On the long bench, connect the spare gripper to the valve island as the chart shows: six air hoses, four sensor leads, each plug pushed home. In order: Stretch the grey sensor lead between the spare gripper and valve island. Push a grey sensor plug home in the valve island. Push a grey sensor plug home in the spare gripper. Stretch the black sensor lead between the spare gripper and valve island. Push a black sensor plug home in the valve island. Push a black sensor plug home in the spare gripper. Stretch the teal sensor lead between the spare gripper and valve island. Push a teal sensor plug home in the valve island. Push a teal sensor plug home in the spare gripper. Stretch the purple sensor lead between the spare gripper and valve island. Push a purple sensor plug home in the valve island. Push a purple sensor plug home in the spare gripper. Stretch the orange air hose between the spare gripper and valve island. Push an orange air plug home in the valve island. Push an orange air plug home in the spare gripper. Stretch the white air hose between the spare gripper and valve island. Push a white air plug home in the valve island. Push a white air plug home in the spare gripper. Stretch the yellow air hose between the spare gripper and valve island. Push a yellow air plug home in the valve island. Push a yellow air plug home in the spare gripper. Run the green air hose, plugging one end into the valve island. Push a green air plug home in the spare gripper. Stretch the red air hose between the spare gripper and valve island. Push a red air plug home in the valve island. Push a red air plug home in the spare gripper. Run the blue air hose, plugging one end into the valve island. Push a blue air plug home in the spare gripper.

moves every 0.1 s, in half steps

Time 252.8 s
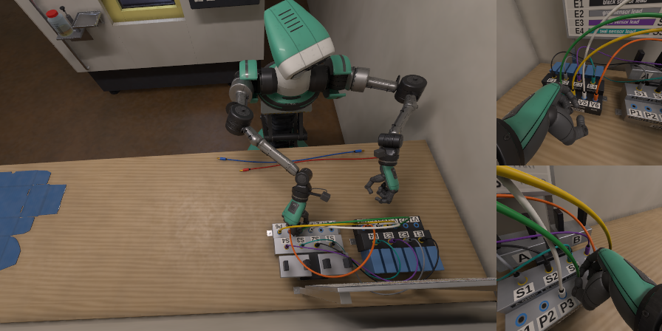C564 R543732291536585463429500430000t519538605i519554607m507544565r490542558l479541552e484687387 L609722320457584468446504584007t517469606i518437607m506457574r490459566l479461559e663696428

Rt499490503i499513501m500499506l500499504 L529498522508514477500t500499500i500500501m500500501r500501500l501500500
Rt499488503i498512501m500500505r500500502 L528500521508514479500t501495499i501504499m500500499r500500499l501500499
R495498498t499496500i498508501m500500508r500500502l500500502 L528502519508512479500t500503502i499496502m500500502r500500501l500500501
R488482507i499505500r500500502 L528502519508512477500l500500501
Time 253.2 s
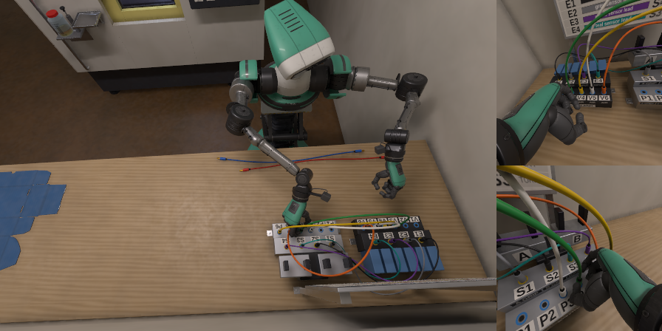C564 R544733291536586463429500430013t517527608i517567608m506543572r490542563l478540557e484687387 L615722324467591476455507589000t518464605i519442606m506457573r490460565l479461559e664695431

R475462517501498502500t500504499i500499500m500501504r500499503l501499503 L525504518508514477500m500500501r500500501
R456450534502494506500t500505499i500496500m500501500 L523506518508514477500
R439448550505488511500i500495500m500501499r500499502 L523508518508512479500
R425460569507482517500t500501500i500498500 L521510519508512477500
